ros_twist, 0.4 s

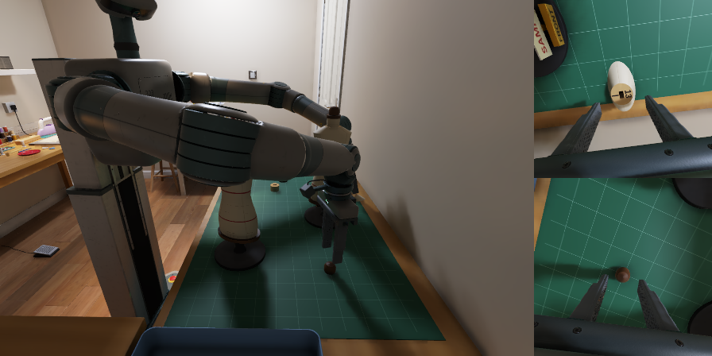R 654 -196 68, 0 -1 -100, -34 94 -1, 54. L 778 245 60, 29 3 -96, -12 99 0, 79. Base. Camera 563 -780 528, -13 91 -40, 99 13 -2

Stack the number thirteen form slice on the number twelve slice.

right_twist: {linear: {x: 0.000, y: 0.000, z: 0.000}, angular: {x: 0.00, y: 0.00, z: 0.00}}
right_gripper: {position: 0.054}
left_twist: {linear: {x: 0.003, y: 0.001, z: -0.077}, angular: {x: 0.00, y: 0.00, z: 0.00}}
left_gripper: {position: 0.079}
cmd_vel: {linear: {x: 0.000, y: 0.000}, angular: {z: 0.000}}
